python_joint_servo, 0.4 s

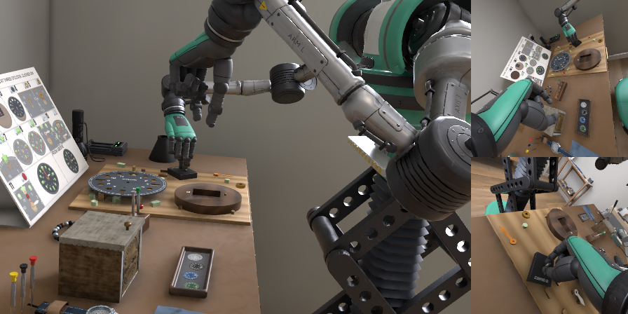R joints 43 45 -38 68 91 -97 -108, 456 -309 822, 1 1 -100, -45 90 0, 0, tips 15 37 125, 16 57 126, 6 43 74, -10 40 66, -22 39 59. L joints 26 55 1 124 85 -92 -15, 401 235 1064, 0 0 -100, -57 82 0, 12, tips 15 -27 125, 15 -66 125, 6 -43 74, -10 -40 66, -21 -39 60. Torso joints 291. Base. Camera 386 1011 1206, -5 -97 -26, -99 3 10
right.servo_j([0.753, 0.790, -0.662, 1.179, 1.587, -1.701, -1.889])
right.gripper.move(0.000)
right.move_thumb(0.015, 0.037, 0.125)
right.move_index(0.016, 0.057, 0.126)
right.move_middle(0.006, 0.043, 0.074)
right.move_ring(-0.010, 0.040, 0.066)
right.move_little(-0.022, 0.039, 0.059)
left.servo_j([0.446, 0.965, 0.010, 2.173, 1.487, -1.601, -0.268])
left.gripper.move(0.012)
left.move_thumb(0.015, -0.027, 0.125)
left.move_index(0.015, -0.066, 0.125)
left.move_middle(0.006, -0.043, 0.074)
left.move_ring(-0.010, -0.040, 0.066)
left.move_little(-0.021, -0.039, 0.060)
torso.move(0.291)
base.move(0.000, 0.000, 0.000)

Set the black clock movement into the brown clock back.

right.servo_j([0.761, 0.796, -0.671, 1.315, 1.598, -1.766, -1.847])
right.move_thumb(0.016, 0.050, 0.120)
right.move_index(0.018, 0.044, 0.121)
right.move_middle(0.006, 0.043, 0.071)
right.move_ring(-0.010, 0.040, 0.063)
right.move_little(-0.021, 0.040, 0.056)
left.servo_j([0.443, 0.966, 0.014, 2.173, 1.488, -1.600, -0.270])
left.gripper.move(0.013)
left.move_ring(-0.010, -0.040, 0.067)
